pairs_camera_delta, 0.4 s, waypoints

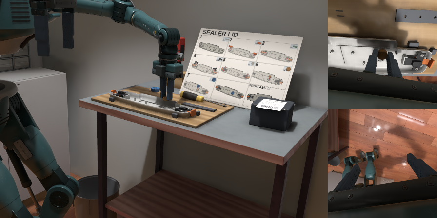R -212 -126 695, -4 95 30, -12 29 -95, 110. L 9 -48 1258, -4 95 30, 69 24 -68, 22. Base. Camera 384, 4 -95 -30

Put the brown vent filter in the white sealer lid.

R: position x=+0 y=+0 z=+0 | L: position x=-14 y=+10 z=-12 rotation rx=-0.1 ry=+0.1 rz=+0.0 grip=-1 | base forward=+0 left=+0 turn_left=+0.0
